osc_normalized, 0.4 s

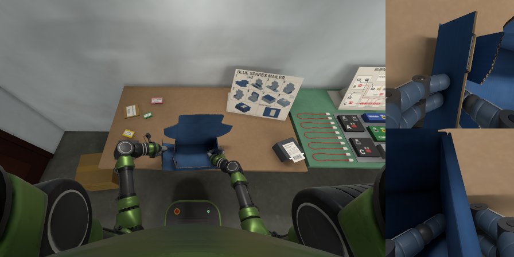R 470 -144 846, 75 -3 -66, 0 -100 5, 3, tips 0 -10 142, 12 10 146, -12 9 145. L 420 170 953, 27 -26 -93, 15 -94 31, 1, tips 0 7 143, 12 -8 144, -12 -13 146. Base. Head 0 60. Camera 96 -1 1771, 50 0 -87, 0 -100 0

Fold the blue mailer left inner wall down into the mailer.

[-0.001, 0.002, 0.001, 0.000, 0.000, 0.000, 1.00, 0.000, 0.000, 0.000, 0.000, 0.000, 0.000, 0.000, 0.000, 0.000, -0.016, 0.271, -0.247, -0.366, -0.140, 0.162, 1.00, 0.000, 0.009, 0.002, 0.000, -0.017, 0.011, 0.000, -0.010, 0.003, 0.000, 0.000, 0.000, 0.000, 0.000]
